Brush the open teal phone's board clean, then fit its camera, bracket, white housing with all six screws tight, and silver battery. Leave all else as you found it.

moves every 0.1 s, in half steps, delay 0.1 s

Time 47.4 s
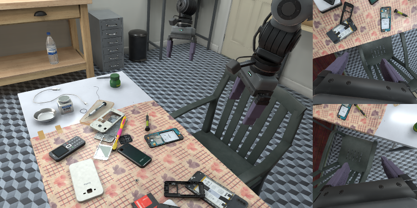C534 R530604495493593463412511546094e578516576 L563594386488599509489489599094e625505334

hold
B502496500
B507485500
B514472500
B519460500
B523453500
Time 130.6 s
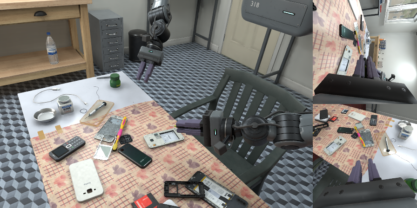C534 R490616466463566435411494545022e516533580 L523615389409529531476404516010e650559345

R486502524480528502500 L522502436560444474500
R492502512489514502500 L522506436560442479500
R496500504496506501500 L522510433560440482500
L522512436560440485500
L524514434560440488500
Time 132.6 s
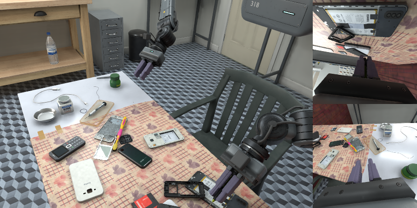C534 R487616470450558435421500561022e518535581 L542627338439564454560500420010e660563348

hold
B500495498
B500485495
L498502504 B500472492
B501460488
B501450485
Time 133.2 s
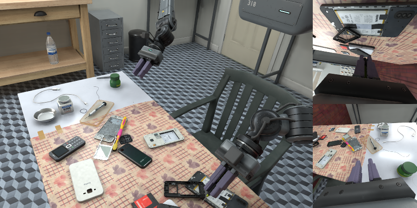C534 R483616479449557436422500562022e515535593 L535627346438564455559500419010e651563357

B501443483
B502440482
B503439481
B503440481
B503444483
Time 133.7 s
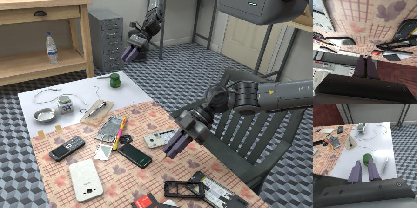C534 R465616517445558440426500568022e505535628 L508627380435564459553500415010e624563382

L501500499 B503450485
B503459488
B502470491
B501482494
hold
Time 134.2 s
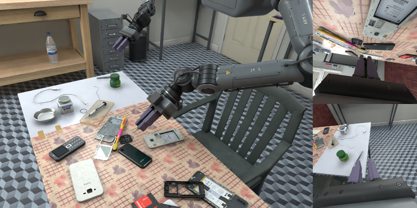C534 R454616543442558442429499571022e500535648 L491627404433564462549500413010e610563398

hold
hold
hold
hold
hold
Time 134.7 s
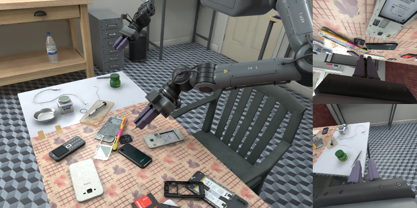C534 R454616543442558443430500571022e500535649 L490627405433564462549500413010e609563399

hold
L499506499
L497512500
L497522500
L496528498
